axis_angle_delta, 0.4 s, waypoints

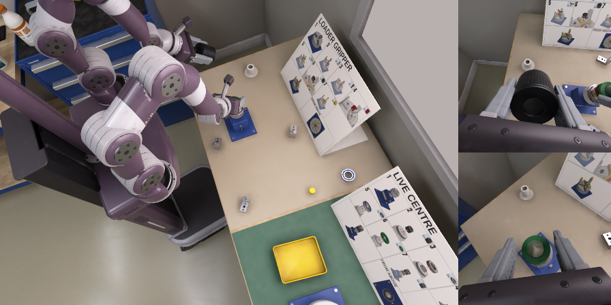R 408 -7 198, 49 47 -74, 69 -72 0, 60. L 403 169 274, 66 -4 -75, -22 -96 -14, 58. Base. Camera 242 -560 1085, 6 39 -92, 87 -48 -15

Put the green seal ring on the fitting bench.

right position: 0.0 -0.1 -0.2; rotation: 0.21 -0.88 -0.42 0.3; gripper: 2.0
left position: 0.0 0.0 0.1; rotation: 0.14 0.56 -0.82 0.9; gripper: 4.8
base: -0.1 0.0 0.0
